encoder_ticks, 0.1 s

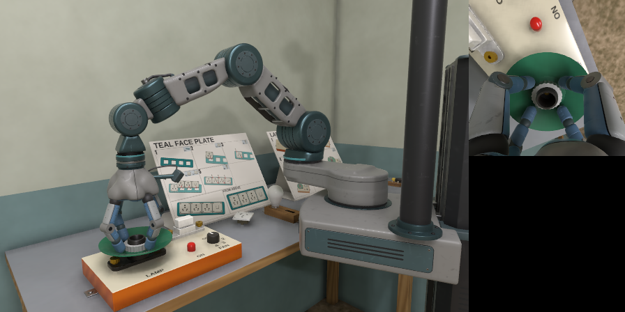R joints 22 -77 43 78 -1 59 -27, 480 326 90, 0 0 -100, 12 99 0, 63, tips 0 -41 157, 41 0 158, 0 41 157, -41 0 157. Torso joints 589. Base. Camera -25 831 374, 45 -88 -15, -89 -45 -2
2295,1171,2538,2935,2041,2718,1740,63,0,-41,157,41,0,158,0,41,157,-41,0,157,589,0,0,2048

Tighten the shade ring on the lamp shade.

2295,1172,2542,2936,2042,2713,1743,54,0,-36,157,36,0,158,0,36,157,-36,0,157,589,0,0,2048
